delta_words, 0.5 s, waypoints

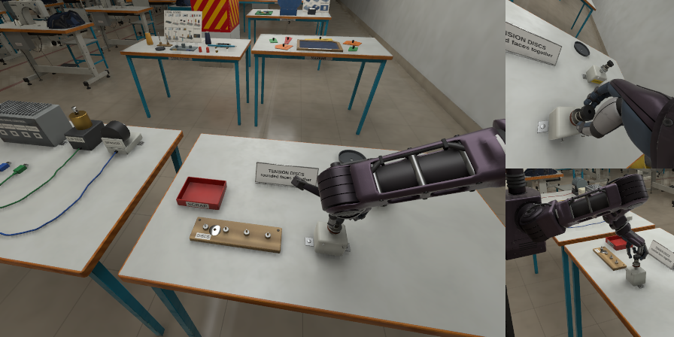R 192 429 307, -1 100 0, 72 1 69, 31, tips 12 18 104, 20 60 105, 6 61 105, -8 34 55, -18 33 50. Base. Camera 546, 0 67 74, 100 0 0

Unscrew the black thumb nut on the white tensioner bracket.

R right 2 up 2 away 1 cw 39 tipright 1 close 9t500504500i500495500m500496500l500500500 B500500500
